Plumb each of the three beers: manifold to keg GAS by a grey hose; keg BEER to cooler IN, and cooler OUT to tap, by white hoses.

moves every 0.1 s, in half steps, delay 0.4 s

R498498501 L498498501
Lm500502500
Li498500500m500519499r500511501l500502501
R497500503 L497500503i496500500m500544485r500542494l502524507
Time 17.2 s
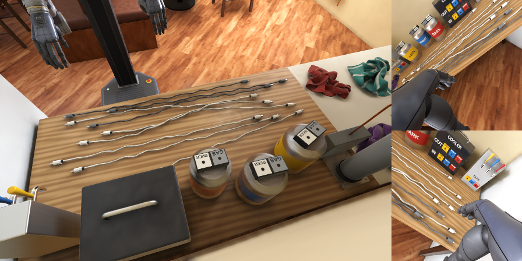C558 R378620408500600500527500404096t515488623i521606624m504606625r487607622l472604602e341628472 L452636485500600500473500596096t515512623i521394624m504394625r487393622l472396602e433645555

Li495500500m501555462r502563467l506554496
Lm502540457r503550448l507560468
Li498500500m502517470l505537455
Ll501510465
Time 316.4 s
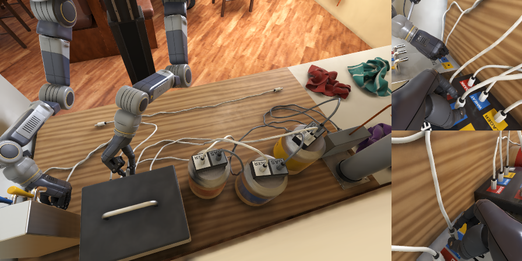C558 R389670278491569428587540527004t515533624i517559626m507545563r490543556l478542551e368643377 L447649303531573439595479524004t514467624i516441625m507455563r490457556l478458551e484638400

hold
R502500499497500499500 L503500501498498501500
R503500497 L502502499496494500500
R504502494497500499500 L502504495
R504500494 L502502493
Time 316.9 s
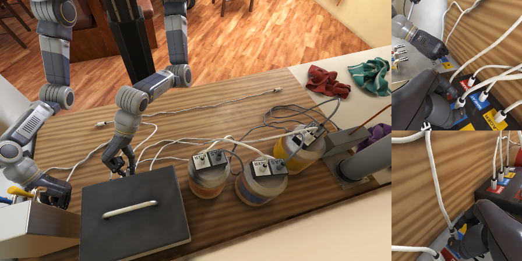C558 R389670278491569428587540527004t515533624i516559626m507545563r490543556l478542551e368643377 L447649303531573439595479524004t514467624i516441625m507455563r490457556l478458551e484638400

R504500494 L502500493
R505500496 L500500496
R506500498 L501500497
R504500499 L501500497
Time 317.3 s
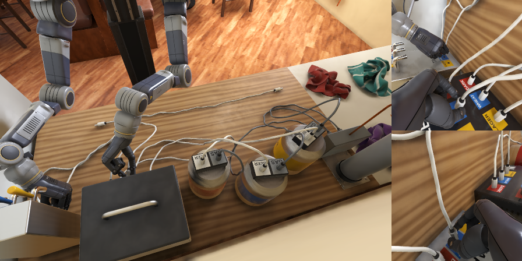C558 R390670277491568427588540527004t515533624i516559626m507545563r490543556l478542551e369643377 L448650301533572439594479527004t514467624i516441625m507455563r490457556l478458551e484639400

R502500499 L499498498
R500502500500498500500 L496498500
R503502501t501518494i503483493 L498502501
R507500502t502521493i504480492 L505504502
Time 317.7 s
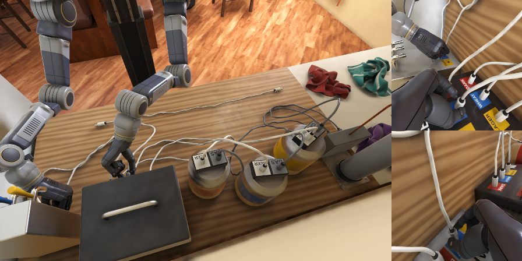C558 R390671275491568427588540527004t515533624i516559626m507545563r490543556l478542551e369643376 L448650300533572439594479527004t514467624i516441625m507455563r490457556l478458551e484638399

R507494502t502524491i504477490 L510502503
R506492500t502527489i504474488 L512498502
R503492501t501529488i502472486 L510494503
R498492501501498502500t502530487i503470485 L505490502500502500500t503484494i502514495
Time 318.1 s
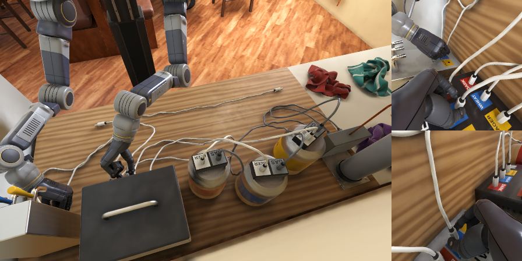C558 R391671275492568427588540527004t515533624i516559626m507545563r490543556l478542551e369642376 L447651299533572439594479526004t514467624i516441625m507455563r490457556l478458551e483637399

R495496498t502530487 L500490500t503485495i502513496
R494500496 L497492499
R496500495 L496496500t503485495i503515495
R499502496 L495500498t503482494i503519493
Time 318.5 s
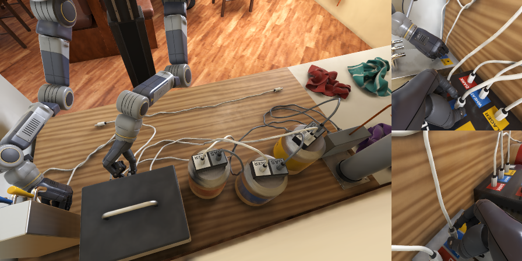C558 R391670275492568427587540528003t516533624i517559626m507545563r490543556l478542551e369642375 L449650300533572439594479526004t514467624i516441625m507455563r490457556l478458551e484638399

R503502497 L497504499t502486495i502514495
R506500498500498500500 L500506500501502502500
R505496496 L504502499
R503494492500496500500 L507498497501504502500t500486495
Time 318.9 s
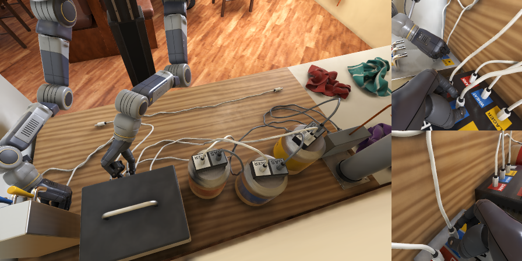C558 R390671275492569428587540529003t515534624i516559626m507545563r490543556l478542551e369641375 L448649299533572439594479526004t516467624i517440626m507455563r490457556l478458551e484637398

R505494490502496499500 L509496494t500484495i502514495
R504494488502496499500 L508498493500504500500t500481493i502518493
R503494486500496500500 L507498491500506500500t501478492i503521492
R504494483498496501500t499529487 L509498490t501475490i504523490
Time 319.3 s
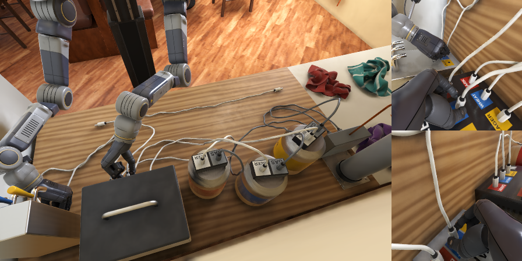C558 R391671275493569428587540530003t516533624i516559626m507545563r490543556l478542551e369641374 L448650299531573439595480524004t517467624i516441626m507455563r490457556l478458551e484636398

Lt501473489i505526488
R502496493 Lt501471487i505529486
R501496497497502499500 L503500501500498500500
R502496499496504500500 L500500504498494501500
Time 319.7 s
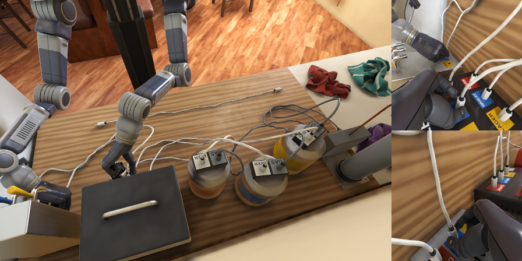C558 R391671274495570429586539533003t517534624i516559626m507545563r490543556l478542551e369638372 L448650298529573438596480520003t517467624i516441626m507455563r490457556l478458551e484635397

R502496499496504501500
R502496499 Lt501474489i505526488
Lt500482494i503519493m500500499
Lt499487496i502514495
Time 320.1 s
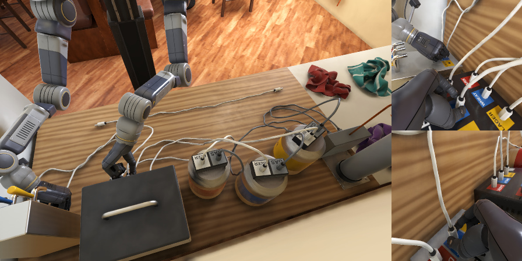C558 R391671274495570429586539533003t517534624i516559626m507545563r490543556l478542551e369638372 L448650298529573438596480521003t516466624i516441626m507455563r490457556l478458551e484635397

Rt499522492i505476490 L503498503t500490497i502511496
R500498500496500500500t499508498i501492498 L501500504497500499500t500496499i501504499m500500501
R500498500493502498500t500499500i500501500 L501500504495500498500t501500500i500499500
R498500501490502497500t500498500i500502500 L502502506492500497500t501501500i500498500
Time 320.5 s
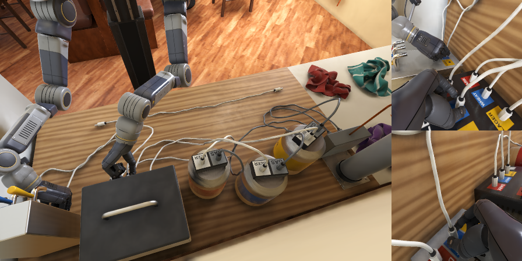C558 R391671274494569428586540531003t517534624i516559626m507545563r490543556l478542551e369639373 L448650298530573438595480523003t516466624i516441626m507455562r490457556l478458551e484636398

R498502505488502496500t500497500i500503500 L501502508490498495500t500502500i499498500
R494502517488502496500 L497502519490498497500
R490500530490502497500 L494500528491500499500
R492498529t499500500i500501499m500499503r500498502l501498502 L495500530
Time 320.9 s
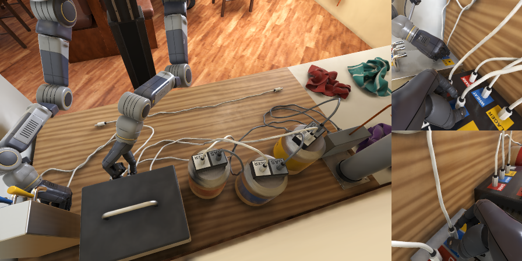C558 R391671274494567426587540529005t517532624i515561626m507545563r490543556l478542551e369641374 L448650298531571436595480523006t516468624i516439626m507455563r490457556l478458551e484637399

R496498523498500501500 L497500525t500500499
R499500513m500500502r500499502l500499502 L499500513t500499500i500499500m500500502r500501502l500501501
Rm500499503r500500502l500500503 Lm500501505r500502504l500502504
R501498502m500498504l500499503 Lm500502507r500503505l500501503
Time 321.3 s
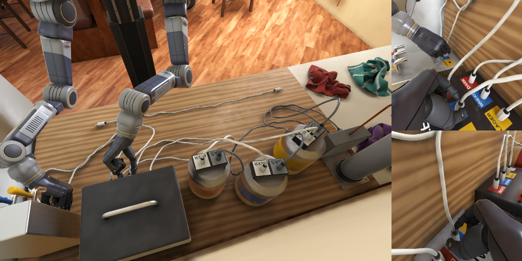C558 R389671277495561421588540525009t517530624i515564626m507545563r490543556l478542551e369646381 L448651302532566432595480526009t516470624i515438626m507455563r490457556l478458551e485641403

Rt499503500i500497500m500500508r500499508l501499506 Lt500497500i501506499m499501509r500502508l501502507
Rt499504500i500496500 Lt500496500i501506500l501501506
Rt499504500 Lt499496500
Rt500504500i500496500r500500501 Lt500499500i500501500
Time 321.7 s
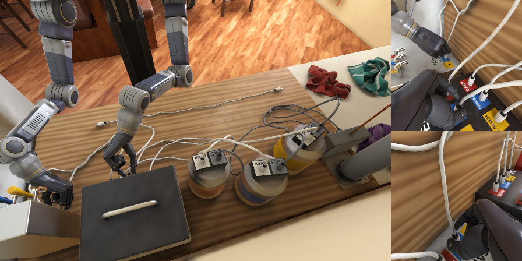C558 R389671279494561421588540525008t516530624i516564625m507543567r490541559l478540554e369648383 L447651304532566432595480526008t516469624i515437626m507456567r490459559l478460553e485643405

Rt500503499i500497499 Lt500494499i501506498m500500499r500500499l500500499
Rt501507498i501492498m500500498r500500498l500500498 Lt500498500i499500500m501500500r500500501l501500500
Rt501511496i502488496m500500497r500500497l501500497 Lt499498500i499499500m500500501r500500501l501500500
Rt501508497i502491497m500500497r500500497 Lt500496499i500503499m500500501
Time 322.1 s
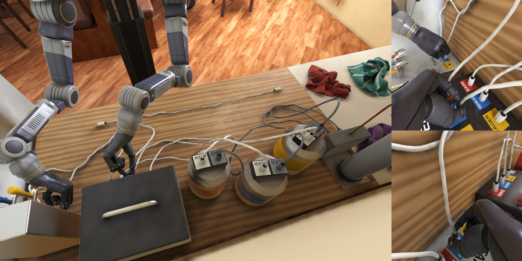C558 R389671279494561421588540525003t515534624i516560625m507544574r490540566l479539559e369648383 L447651304532566432595480525001t515466624i516442626m506456574r490460566l479461560e485643405

Rt501509497i502491497m500500497r500500497l501501497 Lt500491497i501509497m500500497r500500498l500500498
R501498502i502490496m500500497r500500497 Li502509497r500500497
R502498499t501509497m500500497r500500497l500500498 L502498499t500493498i501507498m500500497r500500497l500500497
R502498495t501510497m500500497r500500497l500500498 L502498495t500494498m500500497r500500497
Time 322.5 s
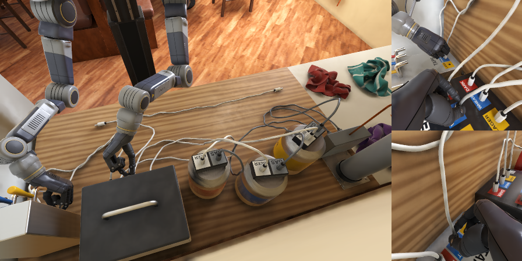C558 R389671279494561421588540525000t515538623i516557625m507544571r490540564l479539557e369648383 L447651304532566432595480526000t515465625i516443625m506456574r490460566l479461559e485643405

R505498490m500500497l500500498 L505498490i501506498m500500497r500500497l501500497
R507496484t500511497i501489496m500500497r500501497l500501498 L507498484t500495499i501505499m500500497r500500497
R507496480m500500497l500501498 L511498479497498499500i500504499m500500497r500499498l500499498
R508494476 L515498477i500504499
R509492473 L516496476t497496499r500498499
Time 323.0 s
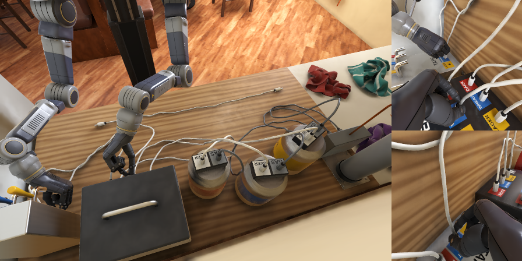C558 R389671279494561421588540525000t516538623i517557624m507544567r490540559l479540554e369647382 L447651303532566432595480525000t516464624i516445625m506456570r490460562l479461556e485642404

R509488468496500500500m500501499r500501499l500501499 L521496472i500503499m500500501r500499501l500500501
R508488467 L524498469t497497499i500502499m500500502
R509490464 L526500468t496497499m500500503r499500502l500500502
R506496465t498511496r499502499 L523504472t497497499i500502500r500500502
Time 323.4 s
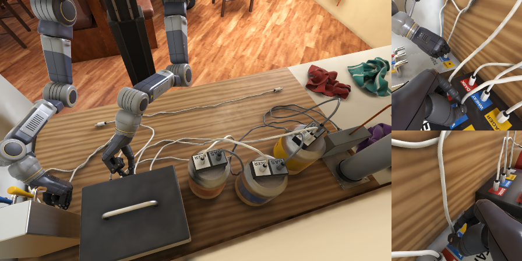C558 R389671278494562422588540526000t518538623i517557624m507544564r490541557l478541552e369646381 L447650302533566432594479525000t518465625i516445625m506456567r490460560l479460554e485641403

R507496467 L521504472t497495499i500504500m500500502
R509496468 L521504470t497492498i500507498m500500499r500500499
R509492468 L521502470t497492498m500500497r500500498l500500498
R509490468 L523500472t497493498i500504498r500500497
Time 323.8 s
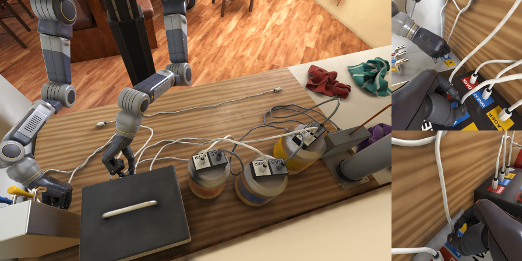C558 R390671277495563422588540526000t519538624i517556624m507545563r490542556l478542551e369645379 L447650301532566432595480525000t519465624i517444625m506456569r490459561l479460555e485640402

R507488467 L526498473497498499500t496494498i500503499r500500499
R504488466 L528498472t496495499i500503500m500500501l501500500
R504490466 L528500474t496495499i500505499r500500501l501500501
R503492464 L528504474t496494498
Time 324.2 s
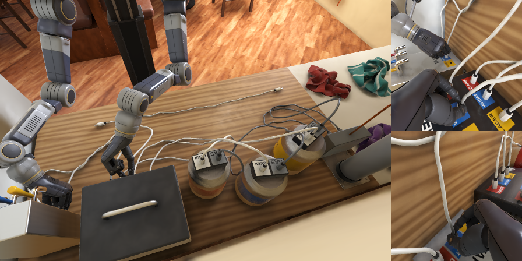C558 R390670277495563422588540526000t519538624i517556624m507545563r489543556l478542551e369644378 L447650301532566432595479525000t519465625i517445625m507456569r490459561l478460555e485640401

R504492466 L525504471t497496498i500505498
R507492467 Lt497497499i500504499
Lm500500501
Lt497494499i500506499r500500501
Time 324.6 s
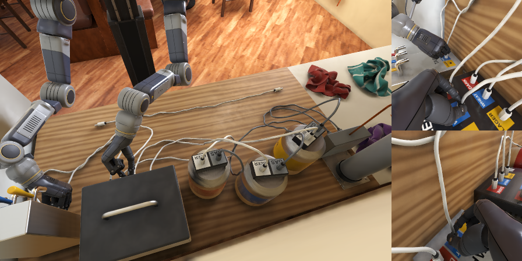C558 R390670276495563423588540527000t520538623i517557624m507545563r489543556l478542551e369644378 L447649301532566432595479524000t519464625i517444626m507456568r490459560l479460554e485640401

Lt497493498i500507498m500500499r499500499
L525504471t497495498i500506498l500500499
R507492469 L524504473t497495499i500505499
R505494481496500500500t496506498i500494498m500500502r500499502l500499501 L516502485497498499500t496498499i499501499m500500501r500500501l500500501
R502496493498500501500t496497500i499502500m500499503r500498506l501498505 L509500496500500500500t496503500i498495500m500501504r500500503l500500503
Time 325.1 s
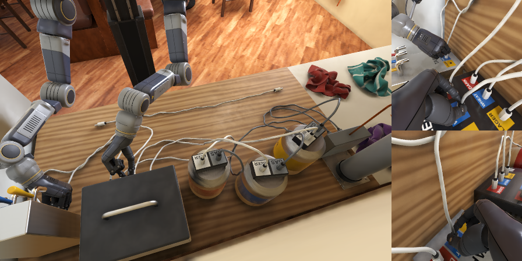C558 R390670276495563423588540527000t520538623i517557624m507545563r489543556l478542551e369644378 L447649301532566432595479524000t519464624i517444626m507456568r490459561l479460555e485640401

R500498500500500500500t496491501i498508501m499499509r500499506l500499506 L504500500t496507500i498491500m500500506r500500504l500500503
R501496504t496490501i498510502r500498507l501499507 L500494506t497508500i499491500r500499503l500500503
R502488510t496491501i498509502m500500506 L495482515t498507500i499491500r500500502
R504480520500502500500t497495500i499503500m500500503r500499503l501499503 L491468527500496500500t500502500r500500502
R507470528498508501500t499499500r500500502 L501456540498484501500i500499500
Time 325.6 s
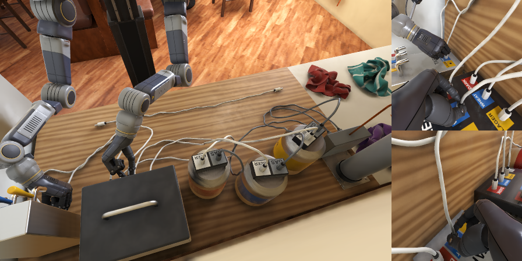C558 R390671277495563423588540527000t519536624i517557624m507544565r490542560l478540554e369645379 L448650301531567432595480524001t517466624i516442625m507457571r490459562l478460556e485640402

R512466532498514501500t500501500i500499500 L518458551496474500500r500501501l501501501
R514470535496520501500i500499500m500500501 L545474560496468500500i500501500
R516474541496524500500 L571488567497468499500
R516480547496526500500 L585498568498470501500
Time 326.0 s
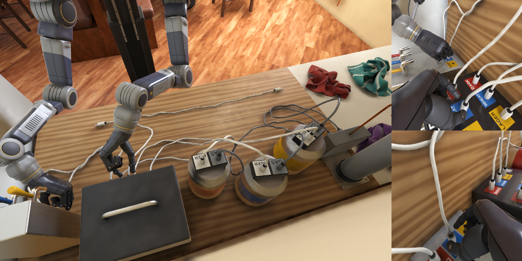C558 R390668279494563423588540526014t514526624i515567626m506544573r490540565l479539560e369646380 L447645304533566433594480527013t515473624i515433625m507456574r490459565l478460559e485641402

R515484554494526500500 L587504567498474501500
R513488561494526500500 L588508566497476499500
R513492566495526498500 L588508564497476499500
R514496568495526498500 L588510564498476501500
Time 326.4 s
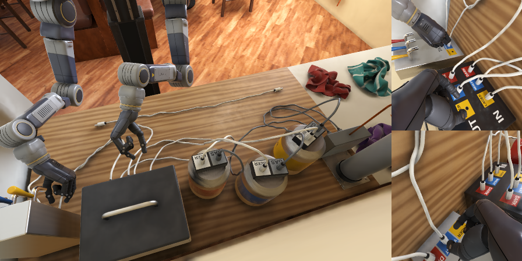C558 R392662287482561423591540510012t515527625i515566626m506544574r490540566l479539560e371651387 L458640318548564440586481548012t515472624i515433625m507456574r490460566l479461560e486646409

R514496568495526498500 L589512564498478501500
R512496568495526498500 L589512562497478499500
R510498569497526497500 L587510563499478498500
R509500567496526495500 L587510563498478501500
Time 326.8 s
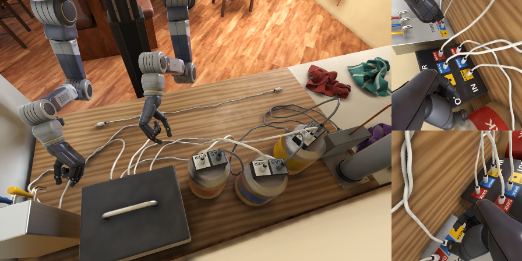C558 R394660301467558425591539490012t515527625i515566625m506544574r490540566l479539560e375657399 L477642332557564448576483563012t515472624i515433625m507456574r490460566l479461560e490654422

R509500567494526496500 L587512563498480501500
R507500566494526496500 L589512562498480501500
R507500566494526496500 L589510562497478499500
R506500564495526493500 L586510561497478499500
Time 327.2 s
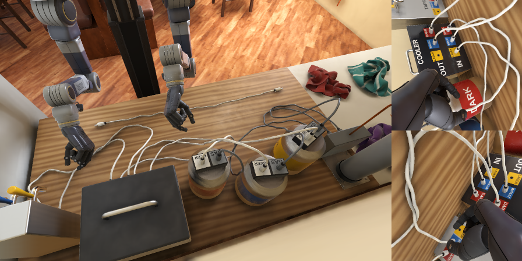C558 R396659316454556431588536471012t515527625i515566625m506544574r490540566l479539560e379662414 L497644347565563458564484575012t515472624i515433625m507456574r490460566l479461560e490660436

R505498562495526493500 L586512561498480501500
R503498561495526493500 L587512563496480501500
R502500559495526493500 L587510563496480501500
R501500558493526492500 L587510563498478501500
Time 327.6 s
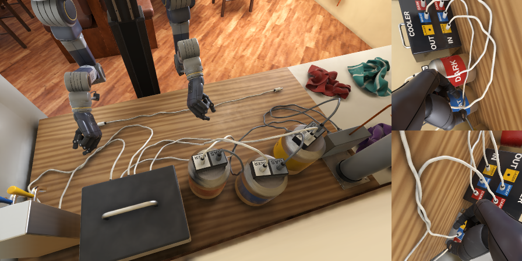C558 R398659331443555439582531452012t515527625i515566625m506544574r490540566l479539560e380663429 L517647361571563467551486585012t515472624i515433625m507456574r490460566l479461560e487662450

R503500557493526492500 L588510560498478501500
R502500553494526491500 L588512560496480501500
R499500552494524491500 L586512561496480500500
R500502549493524492500 L587512563496478500500
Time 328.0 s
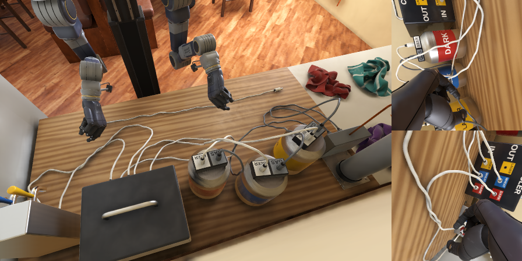C558 R398659344435557449573525436012t515527625i515566625m506544574r490540566l479539560e379661441 L537649375574563477538489592012t515472624i515433625m507456574r490460566l479461560e482663457

R499502546493526492500 L587510563496478501500
R500502543494526491500 L586510561496478501500
R498504539494524490500e497492520 L588512560496478501500
R498508533492524490500e499492520 L588512560496478501500
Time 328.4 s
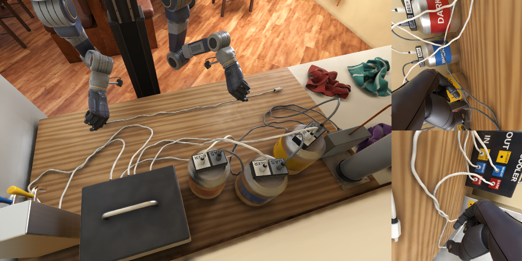C558 R398659356431559458560516422012t515527625i515566625m506544574r490540566l479539560e376658450 L556652389577563487523492597012t515472624i515433625m507456574r490460566l479461560e480663458

R498510527493524492500e499496509 L587512563496476501500
R499510520494522491500 L586516561496474501500
R499512513494518491500 L583518558494474502500
R497514510495516493500 L574520551494474502500
